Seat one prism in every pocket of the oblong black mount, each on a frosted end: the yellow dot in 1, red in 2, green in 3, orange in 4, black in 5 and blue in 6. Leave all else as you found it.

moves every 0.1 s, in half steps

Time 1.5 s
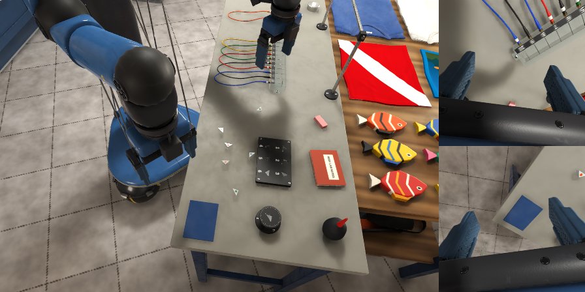C556 R477620320500600500580500560094e425579379 L542627414500600500580500560094e490591470

L500500500500500500460
R493484495496502499500 L490496488500500500460
R481460487489506494500 L476490468498500499460
R468442478483510489500 L460484447496500499500
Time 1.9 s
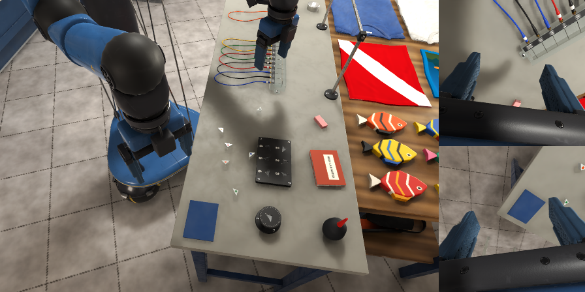C556 R475616319502600496581501559094e424580380 L540627410500600500580500560081e490591469

R455430471479512488500 L446480427494500498460
R448422468477512487500 L439478416494498498460
R450422467478512485500 L437478415494498498469
R450422467478514485500 L439478416496500501500
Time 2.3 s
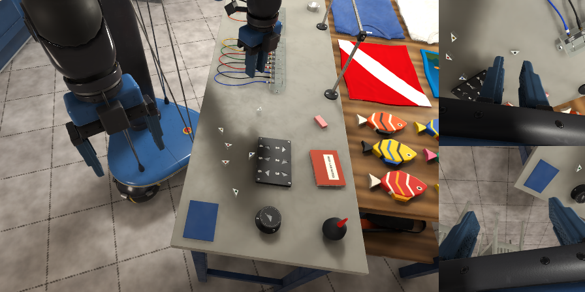C556 R463597311512596476587501549094e418582381 L525621391502600496579501561021e489590462

R450422467478514485500 L439480416496500501500
R450420467478512484500 L437480417497500501500
R450420467480512484500 L437478417501500503500
R457428472481510487500 L445480429
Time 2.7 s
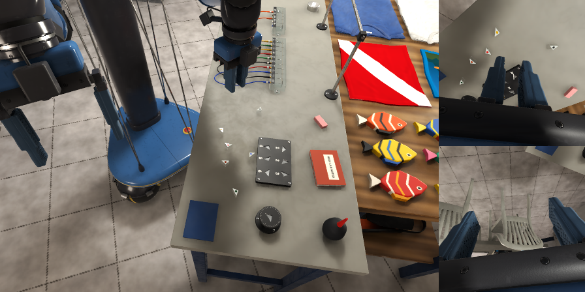C556 R453581305519590461591498542094e413583380 L512617375502600495579501561022e489587449

R468442478485508488500 L460484447
R481464487490506492500 L478490468
R495484496 L491496488
hold
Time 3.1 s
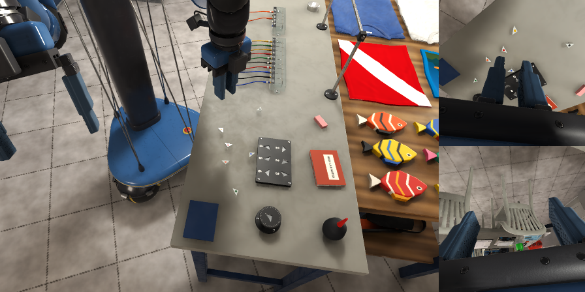C556 R448573302523585453592496538094e412582378 L506615367501600496579501561022e488584443

R501500503
hold
hold
hold
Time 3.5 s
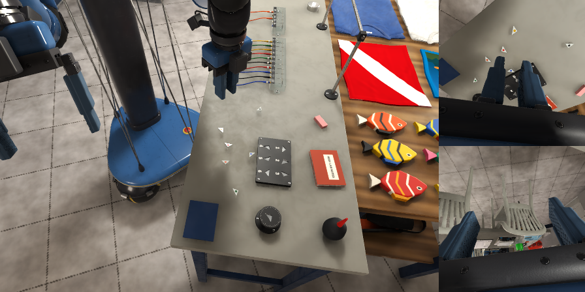C556 R448573302523585453592496538094e412582378 L506615367501600495579502561022e488584443

hold
hold
R500500500 L500502500
R498510499e498512499 L500512500e499512502
R498526499e500528500 L500526500e499528502
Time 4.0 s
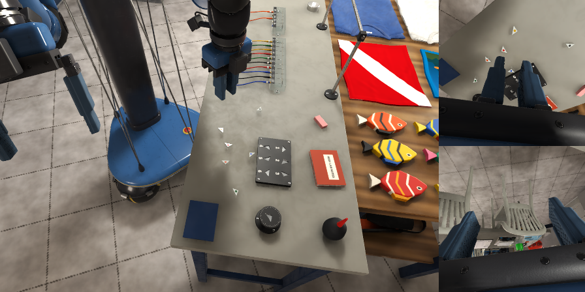C556 R448574302523585453592496538094e412583378 L506617367501600495579502561022e488585443

R500536500e500538500 L500534500e500538500
R500532500e501536498 L500532500e500536500
R500520500e501522498 L500520500e500524500
hold
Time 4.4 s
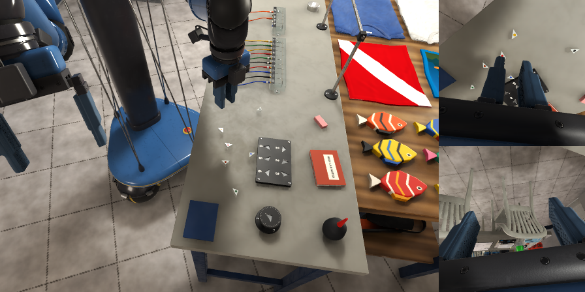C556 R448581302523585453592496538094e412590377 L506623367501600495579502561022e488592443

hold
hold
hold
hold
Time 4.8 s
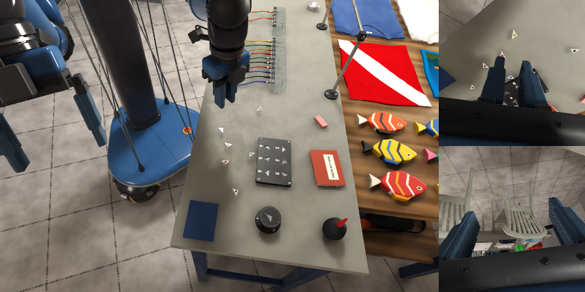C556 R448581302523585453592496538094e412590378 L506623367501600495579502561022e488592443

L499534502502500501500
L498566506504500501500
L497574508504498501500
L497572508504498501500
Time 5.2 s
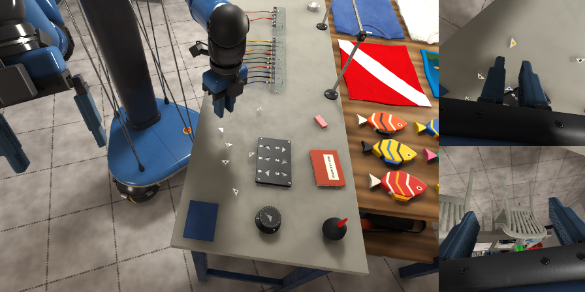C556 R448581302523585453592496538094e412590378 L506635368501600498579501561022e488593445

L497574508504500501500
R500500500 L499570504
L499556502
L499542502500500500500
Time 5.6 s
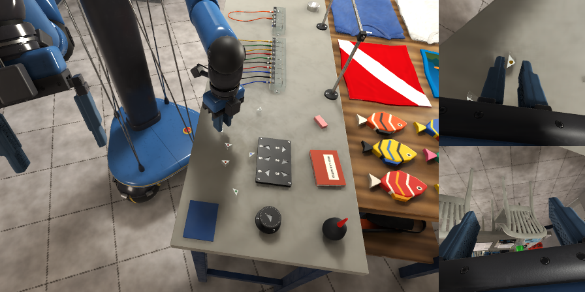C556 R448581302523585453592496538094e412590378 L505650369500600500579500561022e487594447

L500528500
L500516500
L500506500
hold
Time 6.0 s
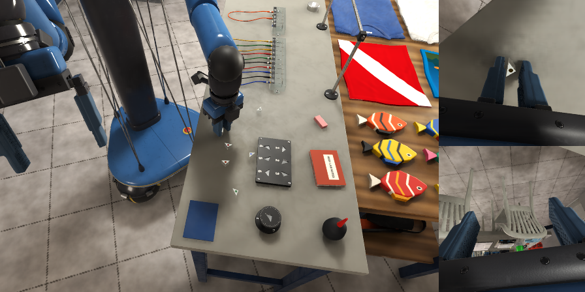C556 R448581302523585453592496538094e412590378 L505654369500600500579500561022e487594447

L500500500
hold
L499500502500500500479
hold
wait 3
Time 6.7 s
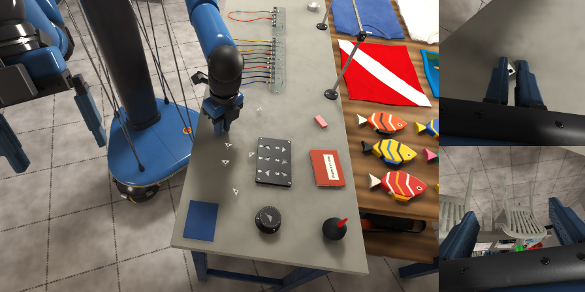C556 R448581302523585453592496538094e412590378 L505654369500600500579500561010e487594447

hold
hold
hold
L500466500
L504436499500502500500
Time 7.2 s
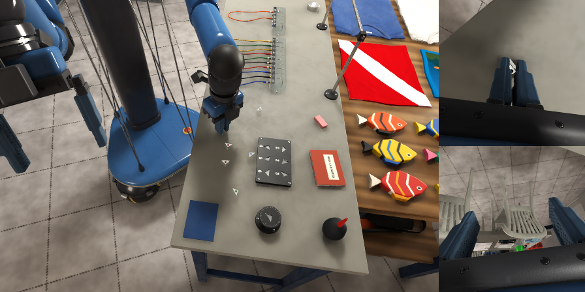C556 R448581302523585453592496538094e412590378 L505651369500600500579500561009e487594447

L522440493500514500500
L546458485502528501500
L571478475502540501500
L588494470500546500500
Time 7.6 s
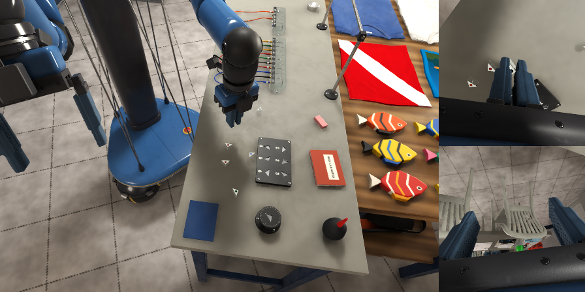C556 R448581302523585453592496538094e412590378 L515642366499600500589500545009e492591441

L595500469498546499500
L596500469499546497500
L595498469499548497500
L590500469501546498500
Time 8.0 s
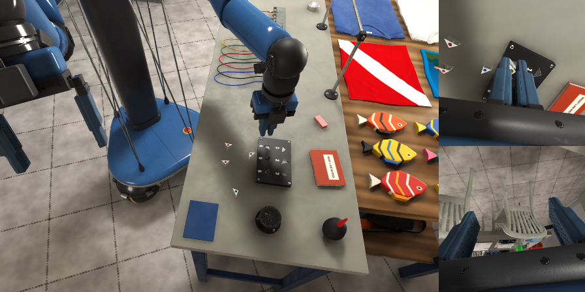C556 R448581302523585453592496538094e412590378 L536642358500600500600500510009e503582430

L575516476500540500500
L553530483498530499500
L527522491499516497500
L508506496499506497500
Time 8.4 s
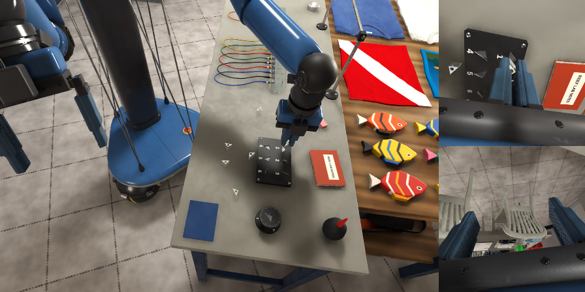C556 R448581302523585453592496538094e412590378 L548647354500600501599500487009e511572423

hold
hold
hold
L498512499
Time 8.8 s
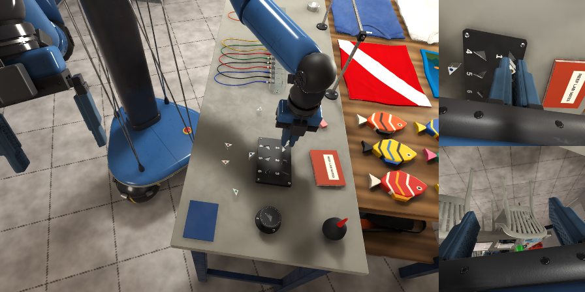C556 R448581302523585453592496538094e412590378 L548646354500600500599500486009e511573423

L498524499
L500524500
L502520501
L502514501
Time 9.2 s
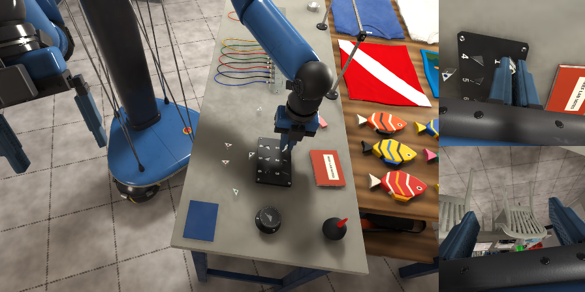C556 R448581302523585453592496538094e412590378 L548652354500600500599500486009e511571421

L502506501
L499504502
L497504501
L496502501
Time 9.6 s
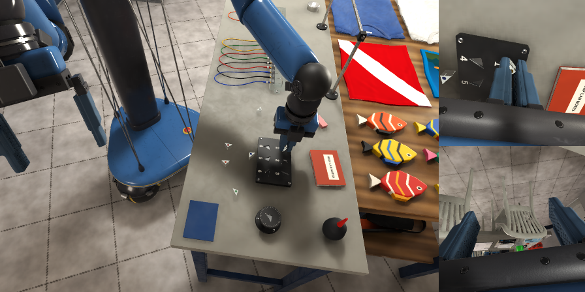C556 R448581302523585453592496538094e412590378 L548652354500600500599500486009e511571421

L496498499
L498498499
L500498500
L502498501
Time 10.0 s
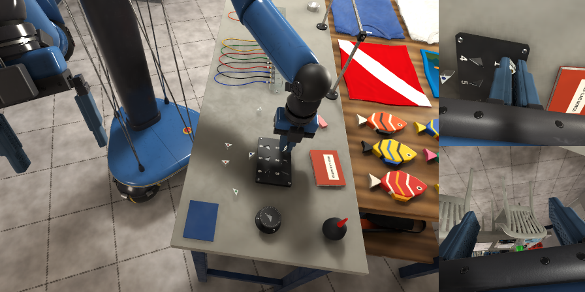C556 R448581302523585453592496538094e412590378 L548652354500600500599500486009e511570421

R500500500 L504500501
L502504501
L498506499
hold
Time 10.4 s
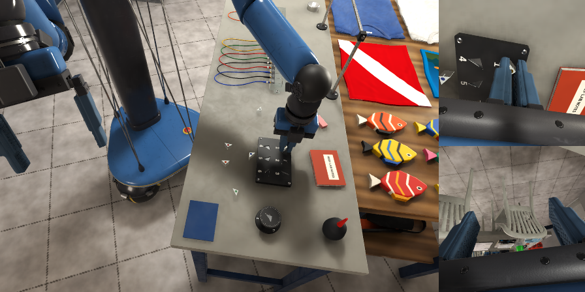C556 R448581302523585453592496538094e412590378 L548653354500600500599500486009e512570421

hold
hold
L499504502500500500512
hold
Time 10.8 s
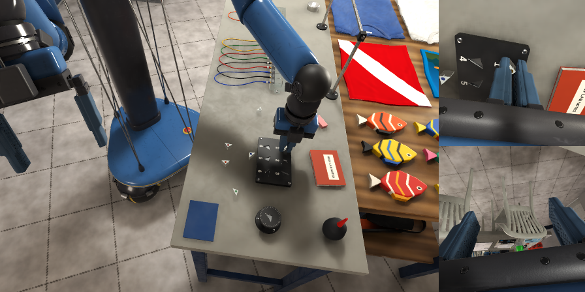C556 R448581302523585453592496538094e412590378 L548653354500600500599500486009e512570421

hold
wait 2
L500498500
hold
hold
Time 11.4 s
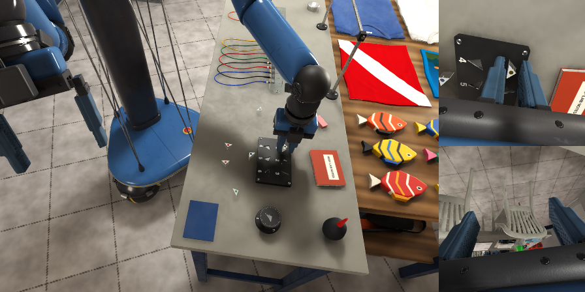C556 R448581302523585453592496538094e412590378 L548653354500600500599500486021e512570421

hold
L500472500
L496446499500496500500
L478446501500474500500
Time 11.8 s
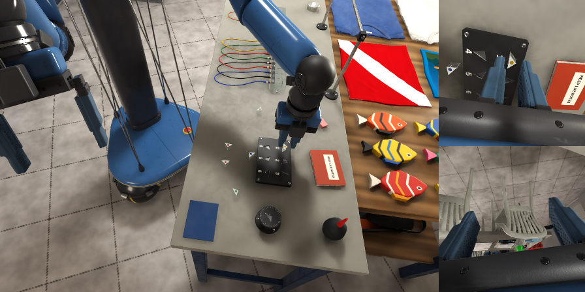C556 R448581302523585453592496538094e412590378 L547646353500600500600500491021e510573423

L459458502500448500500
L437476503501428503500
L423492502501416503500
L416500501500412500500
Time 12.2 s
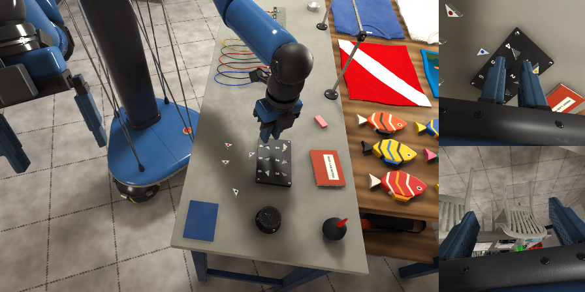C556 R448581302523585453592496538094e412590378 L533641354500600500589500546021e503579427

L416502501500412500500
L416500501500412500500
L420500503499414502500
L435508502499428502500
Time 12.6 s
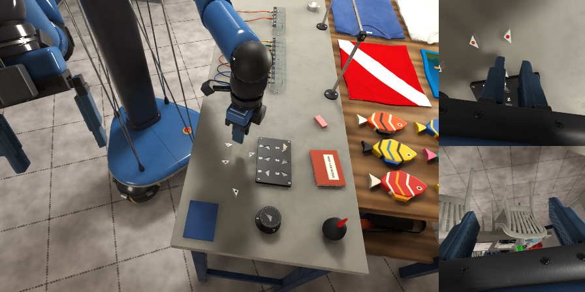C556 R448581302523585453592496538094e412590378 L515642355500600499543500590021e494585432

L455516501502444501500
L477510500502468501500
hold
hold
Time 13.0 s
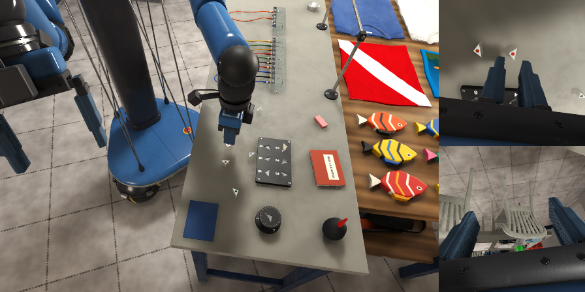C556 R448581302523585453592496538094e412590378 L511644355500600501524499597021e491586432

L500500500
L497502501
L496518501
L496534501
